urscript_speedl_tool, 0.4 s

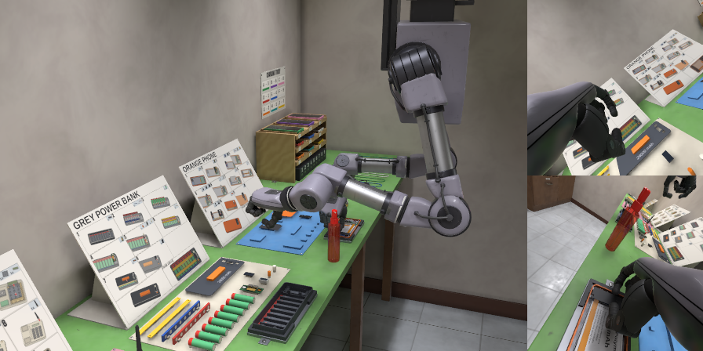R 235 744 1716, 5 100 -2, -55 1 -83, 6, tips 16 31 108, 22 59 109, 5 44 68, -12 41 61, -27 39 55. L -26 555 1387, -39 87 31, 68 50 -53, 10, tips 16 -29 108, 22 -64 110, 5 -43 74, -11 -40 66, -27 -37 59. Base. Camera 758, -1 30 96, 100 2 0

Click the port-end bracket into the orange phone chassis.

speedl(in_tool([-0.001, -0.002, 0.004, 0.00, 0.00, 0.00]), a=5) # right
rq_move(249) # right
set_thumb([0.000, 0.000, 0.000]) # right
set_index([0.000, 0.000, 0.000]) # right
set_middle([0.000, 0.000, 0.000]) # right
set_ring([0.000, 0.000, 0.000]) # right
set_little([0.000, 0.000, 0.000]) # right
speedl(in_tool([0.000, 0.000, 0.000, 0.00, 0.00, 0.00]), a=5) # left
rq_move(227) # left
set_thumb([0.000, 0.000, 0.000]) # left
set_index([0.000, 0.000, 0.000]) # left
set_middle([0.000, 0.000, 0.000]) # left
set_ring([0.000, 0.000, 0.000]) # left
set_little([0.000, 0.000, 0.000]) # left
set_base([0.000, 0.000, 0.000])
